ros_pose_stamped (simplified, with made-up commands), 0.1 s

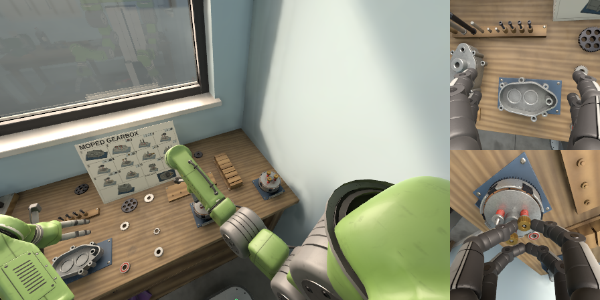R 488 -114 104, -15 -27 -95, 87 -50 0, 14, tips 17 -15 147, 18 14 146, -18 6 143, -18 -6 143. L 512 394 165, 40 14 -91, 3 -99 -15, 126, tips 18 74 147, 18 -74 147, -18 -74 147, -18 74 147. Base. Camera 108 -32 781, 63 -28 -72, -41 -91 0
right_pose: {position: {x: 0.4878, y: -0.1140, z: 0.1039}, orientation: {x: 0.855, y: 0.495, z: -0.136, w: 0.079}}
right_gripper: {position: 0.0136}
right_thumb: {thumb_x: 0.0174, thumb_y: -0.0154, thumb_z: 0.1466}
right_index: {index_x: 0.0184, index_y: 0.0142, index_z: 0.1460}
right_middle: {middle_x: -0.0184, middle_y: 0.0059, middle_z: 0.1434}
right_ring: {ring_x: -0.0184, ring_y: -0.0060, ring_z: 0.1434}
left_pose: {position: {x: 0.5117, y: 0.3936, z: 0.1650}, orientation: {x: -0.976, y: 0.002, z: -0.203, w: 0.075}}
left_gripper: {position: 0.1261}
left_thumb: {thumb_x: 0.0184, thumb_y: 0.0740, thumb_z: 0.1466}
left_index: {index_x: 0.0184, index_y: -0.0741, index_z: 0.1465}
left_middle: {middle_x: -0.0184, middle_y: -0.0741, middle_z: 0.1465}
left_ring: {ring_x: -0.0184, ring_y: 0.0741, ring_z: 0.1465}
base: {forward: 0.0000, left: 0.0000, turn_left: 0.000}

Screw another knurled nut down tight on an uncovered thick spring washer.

right_pose: {position: {x: 0.4875, y: -0.1139, z: 0.1052}, orientation: {x: 0.855, y: 0.493, z: -0.136, w: 0.079}}
right_gripper: {position: 0.0124}
right_thumb: {thumb_x: 0.0174, thumb_y: -0.0164, thumb_z: 0.1466}
right_index: {index_x: 0.0184, index_y: 0.0152, index_z: 0.1460}
right_middle: {middle_x: -0.0184, middle_y: 0.0059, middle_z: 0.1424}
right_ring: {ring_x: -0.0184, ring_y: -0.0060, ring_z: 0.1424}
left_pose: {position: {x: 0.5114, y: 0.3935, z: 0.1651}, orientation: {x: -0.976, y: 0.002, z: -0.202, w: 0.075}}
base: {forward: -0.0001, left: 0.0000, turn_left: 0.000}
